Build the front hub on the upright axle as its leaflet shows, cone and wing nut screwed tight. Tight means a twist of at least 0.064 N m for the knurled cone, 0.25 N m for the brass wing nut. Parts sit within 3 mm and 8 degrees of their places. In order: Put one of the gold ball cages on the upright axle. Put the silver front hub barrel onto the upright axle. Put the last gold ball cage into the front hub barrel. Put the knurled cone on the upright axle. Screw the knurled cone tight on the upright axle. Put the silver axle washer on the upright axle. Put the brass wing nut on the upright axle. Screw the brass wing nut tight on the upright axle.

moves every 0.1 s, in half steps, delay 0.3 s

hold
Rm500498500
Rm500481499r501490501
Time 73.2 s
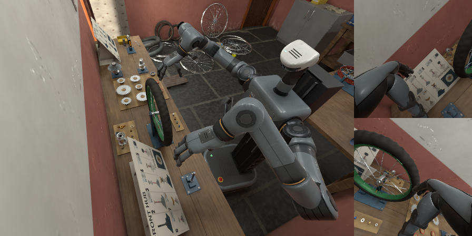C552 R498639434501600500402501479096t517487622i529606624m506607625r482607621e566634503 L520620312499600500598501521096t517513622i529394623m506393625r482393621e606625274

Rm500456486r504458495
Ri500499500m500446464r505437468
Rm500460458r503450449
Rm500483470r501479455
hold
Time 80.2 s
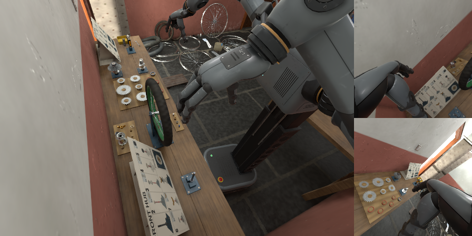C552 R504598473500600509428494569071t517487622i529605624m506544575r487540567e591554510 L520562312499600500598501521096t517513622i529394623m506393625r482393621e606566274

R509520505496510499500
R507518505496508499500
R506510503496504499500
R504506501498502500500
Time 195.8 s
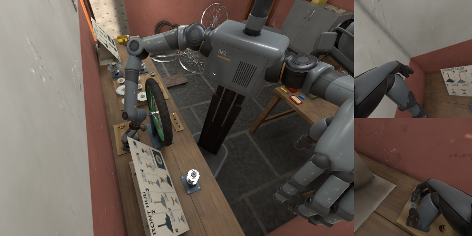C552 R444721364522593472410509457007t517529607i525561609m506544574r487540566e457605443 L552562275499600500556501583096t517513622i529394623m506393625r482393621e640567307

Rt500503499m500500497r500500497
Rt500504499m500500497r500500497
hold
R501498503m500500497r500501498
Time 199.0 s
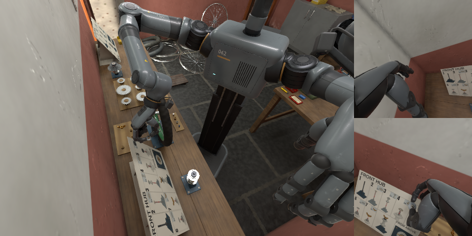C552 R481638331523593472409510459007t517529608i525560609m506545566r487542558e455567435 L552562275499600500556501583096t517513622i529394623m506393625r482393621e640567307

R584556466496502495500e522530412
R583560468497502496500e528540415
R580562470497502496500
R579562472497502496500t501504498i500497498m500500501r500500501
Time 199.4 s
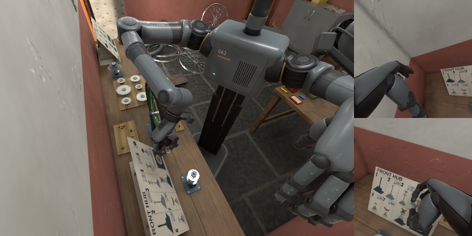C552 R500647322526591468409513462007t517529608i525560609m506545565r487542558e457573416 L552562275499600500556501583096t517513622i529394623m506393625r482393621e640566307

R574568476i500496498
R564570487501500503500t501505498
R552570496503500506500
R535558503503500506500m500500499r500500499
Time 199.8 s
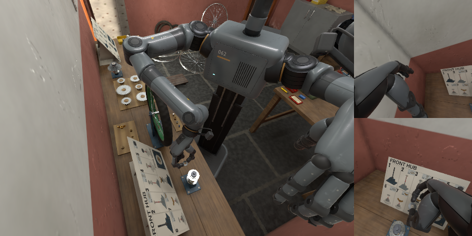C552 R518661315528590467408515463007t517529608i525560609m506545566r487542558e464583398 L552562275499600500556501583096t517513622i529394623m506393625r482393621e640567307

R520544506503500506500
R508524506t501504499m500499500r500499500
R503506504t501503499i500497499m500500502r500499501
Rr500499502
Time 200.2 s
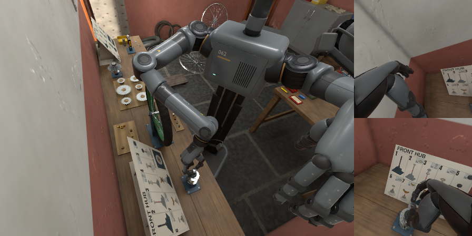C552 R528675314524592469408512463007t517529608i525560609m506545565r487542558e473593387 L552562275499600500556501583096t517513622i529394623m506393625r482393621e640567307

Rm500500502
Rr500500502
hold
hold
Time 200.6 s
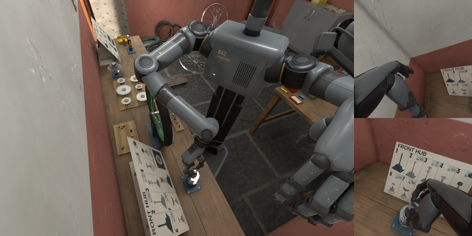C552 R528677315524592470408511463007t517529608i525560609m506545567r487541559e474594386 L552562275499600500556501583096t517513622i529394623m506393625r482393621e640567307

hold
R500512500
R503522499
R505522498
R503516499
R500508500
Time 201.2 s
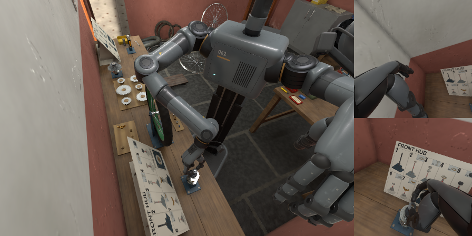C552 R528679315523592470408511463007t517529608i525560609m506544568r487541561e474595386 L552562275499600500556501583096t517513622i529394623m506393625r482393621e640567307

hold
hold
hold
hold
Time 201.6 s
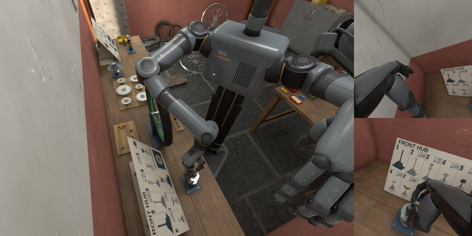C552 R529681315524592470408511463007t517529608i525560609m506544568r487541561e476597385 L552562275499600500556501583096t517513622i529394623m506393625r482393621e640567307

R500504500
R500506500
R499506502
R499506502
R499506502
R500506500
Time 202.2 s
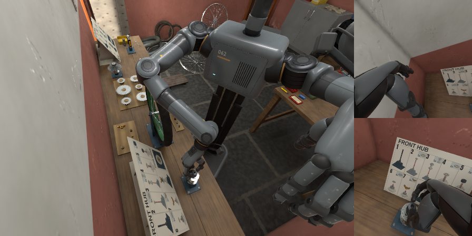C552 R529682315524592470408511463007t517529608i525560609m506544568r487541561e476597385 L552562275499600500556501583096t517513622i529394623m506393625r482393621e640567307

R500504500
R500502500
hold
hold
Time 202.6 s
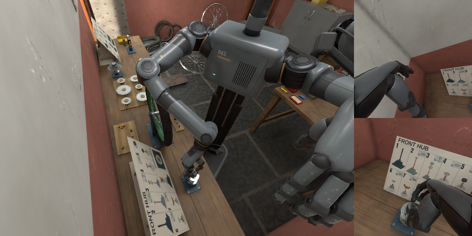C552 R529683315524592470408511463007t517529608i525560609m506544568r487541561e476598385 L552562275499600500556501583096t517513622i529394623m506393625r482393621e640567307

R500504500
R500508500
R500510500
R500506500
hold
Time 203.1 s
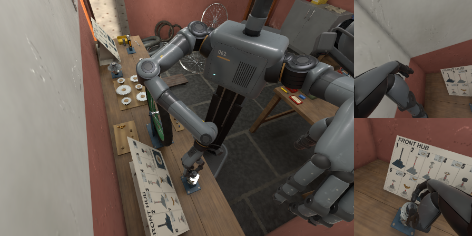C552 R529684315524592470408511463007t517529608i525560609m506544568r487541561e476598385 L552562275499600500556501583096t517513622i529394623m506393625r482393621e640567307

hold
Rt500502499i500498499
Rt501500500i500499500
Rt500499500i500501500
R500502500t500498500i500502500
Rt500497500i501504500
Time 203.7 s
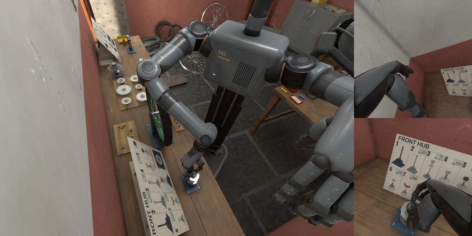C552 R529685315524592470408511463007t517529608i525560609m506544568r487541561e476599385 L552562275499600500556501583096t517513622i529394623m506393625r482393621e640567307

Rt500495500i501508500m500500503r500499503
Rt500497500i501506500m500500505r500499504
Rt500499500m500500505r500499504
Rm500500504
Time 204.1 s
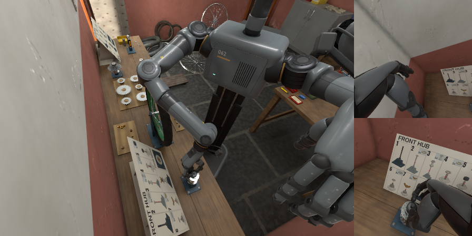C552 R529686315524592470408511463010t518527608i525562609m506544568r487541561e476599385 L552562275499600500556501583096t517513622i529394623m506393625r482393621e640567307

Rr500500502
R500496500
R500490500
R500482500506500506500
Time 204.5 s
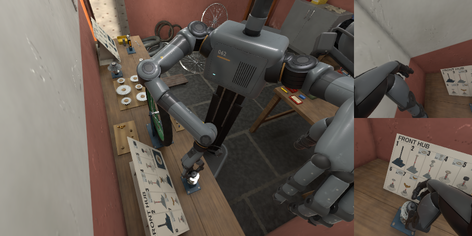C552 R529686315524592470408511463016t518524608i526568609m506544574r487540565e476599385 L552562275499600500556501583096t517513622i529394623m506393625r482393621e640567307

R503474499517498514500
R505466496524498519500
R506460494527498521500
R505464496530498521500
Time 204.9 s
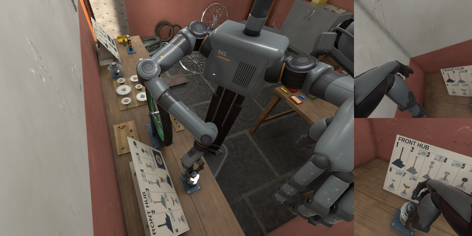C552 R529684315522593471408511463016t518524608i526568609m506544575r487540567e477598385 L552562275499600500556501583096t517513622i529394623m506393625r482393621e640567307

R504470497528498520500
R503480499521500516500
R501492498
R500498500503500504500
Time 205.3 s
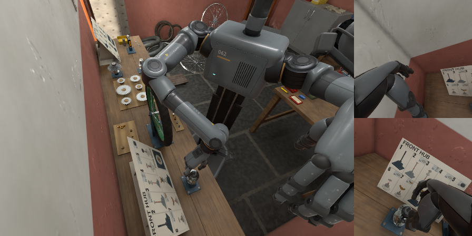C552 R529676315508599491407504463016t518524608i526568609m506544575r487540567e483592378 L552562275499600500556501583096t517513622i529394623m506393625r482393621e640567307

hold
R500500500
Rt500500501i500501502m500500501
Rt499494508i501509510m500501512
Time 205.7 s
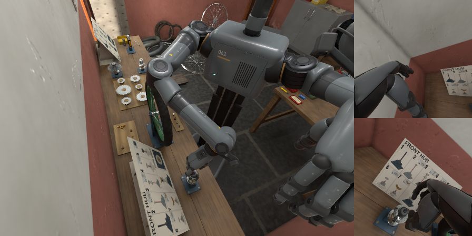C552 R529674315500600500407500463016t518524608i526568609m506544575r487540567e488591374 L552562275499600500556501583096t517513622i529394623m506393625r482393621e640567307

Rt499481514i502523515m500514533
Rt500469512i503530511m500544545
Rt500472505i502524503m500557534
Rt501483500m500542514
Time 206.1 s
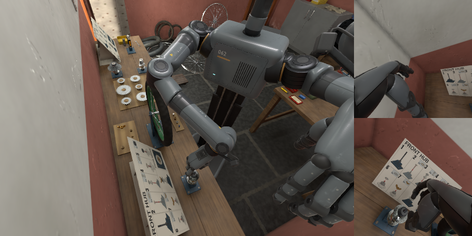C552 R529674315500600500407500463023t517520613i526575617m506544583r487540567e488591374 L552562275499600500556501583096t517513622i529394623m506393625r482393621e640567307

Ri501506498m500522501
Rt500497499i500503499m500510499
Rt500498500m500506500
hold
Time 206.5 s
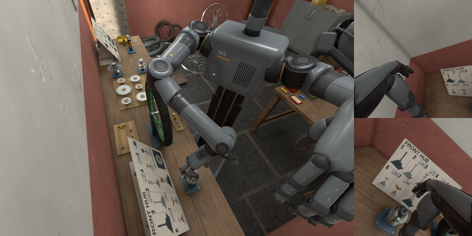C552 R529674315500600500407500463096t517489622i529604624m506599625r487540567e488591374 L552562275499600500556501583096t517513622i529394623m506393625r482393621e640567307

hold
hold
hold
R490478493502512501500t500505502i499490502m500494500
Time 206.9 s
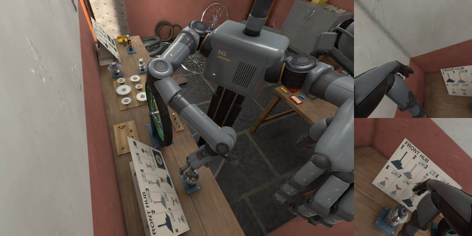C552 R529674315500600500407500463096t517487622i529606623m506607625r487540567e488591374 L552562275499600500556501583096t517513622i529394623m506393625r482393621e640567307

R479456489501524503500t500511502i498484502m500489500
R460442503501530503500i499486501m500488500
R439438524501530503500t500511501i499490500m500488500
R429438539500528500500i499490499m500488500
R422442549501528498500i499490500m500488500e447452544
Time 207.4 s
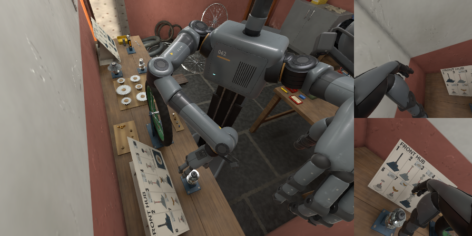C552 R527669313499600501404499471091t517491623i528596625m506601625r487540567e488589374 L552562275499600500556501583096t517513622i529394623m506393625r482393621e640567307

R422444551501526498500t500504498i499489500m500488500e449446548
R422444551501526498500t500507499i499490500m500488500e453438554
R422452556501526498500t500509500i500495500m500493500e453448561
R420458557501524498500t499512500i500496500m500495500
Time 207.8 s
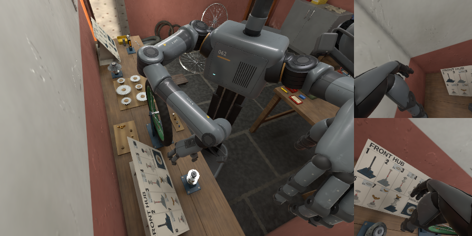C552 R512656320499600501400499493065t517503624i527582625m506585625r487540567e478580381 L552562275499600500556501583096t517513622i529394623m506393625r482393621e640567307

R417470562502524496500t499511500m500497500
R417480566502526496500t500501500m500499500
R416490571501526498500t501506499i500495499m500495499r500500499
R418500572499524497500t500502500i500500499m500499500r500499500
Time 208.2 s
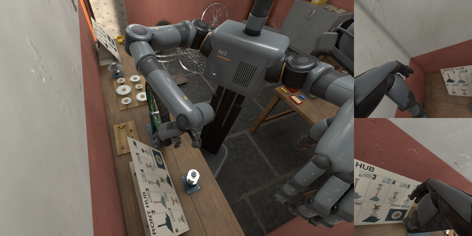C552 R495645332500600501401500512045t517512624i526573625m506574625r487540567e467570394 L552562275499600500556501583096t517513622i529394623m506393625r482393621e640567307

R421508571499522497500t500504500i500499500m500499500r500499500
R424516570501522498500t500511498i500496499m500496498r500500498
R423522572502522496500t500502500i500501501m500499500r500501500
R425528571500522496500m500502501
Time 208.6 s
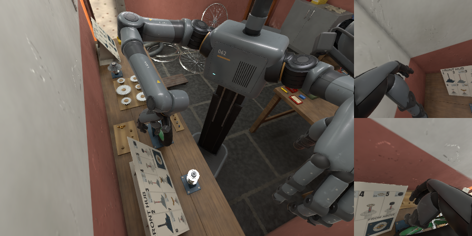C552 R476642347503600500405503531034t517520623i526569624m506570624r487540566e458567413 L552562275499600500556501583096t517513622i529394623m506393625r482393621e640567307

R426534569499522497500
R428538570501520498500
R430540571501520498500
R433542570501520498500
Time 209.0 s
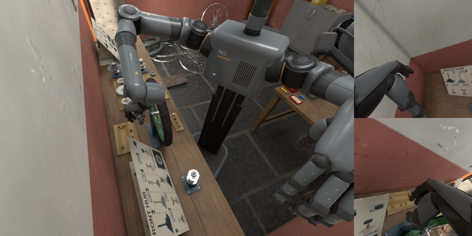C552 R459647362506600499412506546030t517524623i526570625m506570624r487540566e455568431 L552562275499600500556501583096t517513622i529394623m506393625r482393621e640567307

R435548570501520498500
R437554566500520500500
R444562563500520500500
R452572560501520503500
